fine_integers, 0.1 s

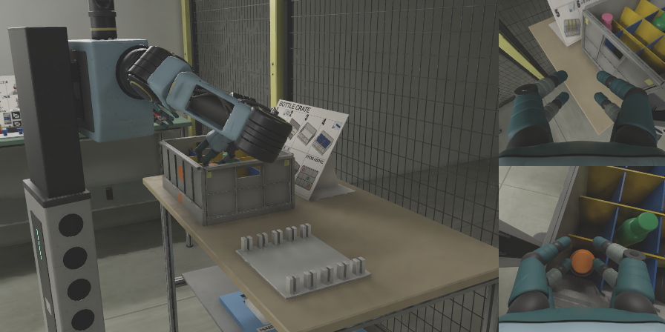R 311 -43 161, -6 64 -77, 100 9 0, 29, tips 19 -22 131, 19 23 131, -19 22 130, -19 -22 130. L 422 420 203, 55 -54 -64, -70 -71 0, 40, tips 19 28 131, 19 -28 131, -19 -28 131, -19 28 131. Base. Camera -385 -1209 525, 56 78 -27, 81 -59 -2
31056,-4316,16135,-17267,-18858,-6280,2923,1882,-2240,13128,1857,2304,13095,-1857,2246,12996,-1857,-2187,13017,42200,41987,20333,23925,-9859,11181,3975,1864,2803,13054,1857,-2791,13114,-1857,-2804,13069,-1857,2776,13095,0,0,0

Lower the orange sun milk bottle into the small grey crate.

31034,-4312,15899,-17282,-18856,-6253,2952,1882,-2229,13125,1857,2350,13088,-1857,2150,12944,-1857,-2091,12964,42246,41976,20321,23926,-9858,11178,4011,1865,2868,13044,1857,-2790,13094,-1857,-2830,13048,-1857,2833,13063,10,8,5
